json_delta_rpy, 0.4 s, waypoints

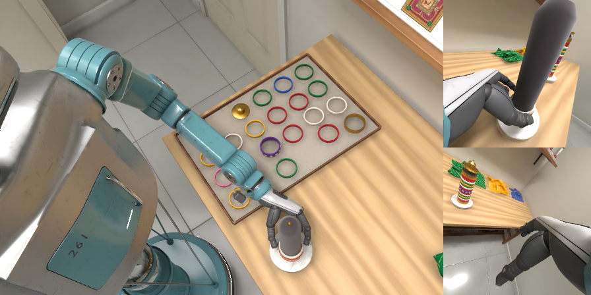R 526 -316 306, 0 0 -100, 99 15 0, 96, tips 15 -12 123, 21 106 124, 4 106 125. L 432 181 66, 34 -72 -60, -90 -43 0, 43, tips 16 -7 125, 15 -86 125, 6 -44 66. Base. Camera 536 -84 1119, -31 38 -87, 91 38 -15

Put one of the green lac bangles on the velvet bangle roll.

{"left": {"position": {"x": -3.3, "y": 8.2, "z": 24.8}, "grip": 0.46, "thumb": {"thumb_x": -1.0, "thumb_y": 1.0, "thumb_z": 0.0}, "index": {"index_x": 0.0, "index_y": -0.8, "index_z": 0.0}, "middle": {"middle_x": 0.0, "middle_y": 0.1, "middle_z": 7.1}}}
